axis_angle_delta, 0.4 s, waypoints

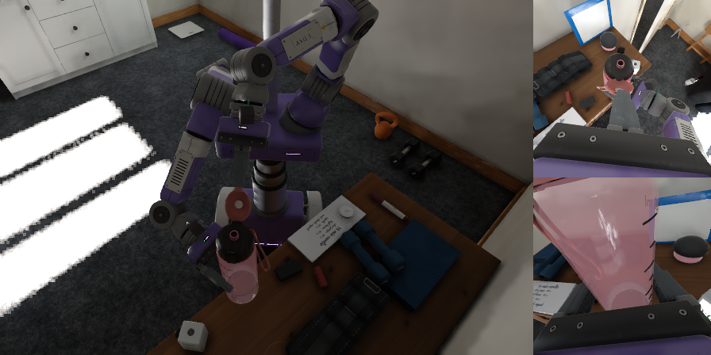R 641 -36 971, 48 82 -31, 86 -50 0, 85. L 543 -36 1187, 63 -10 -77, -12 -99 3, 0. Camera 960 47 1691, -65 -4 -76, -6 100 0

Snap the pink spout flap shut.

right position: 3.9 -4.4 -1.6; rotation: 0.00 0.01 -1.00 6.5; gripper: 7.5
left position: 1.9 -2.7 -4.9; rotation: 0.01 -0.99 -0.11 8.1; gripper: 0.1
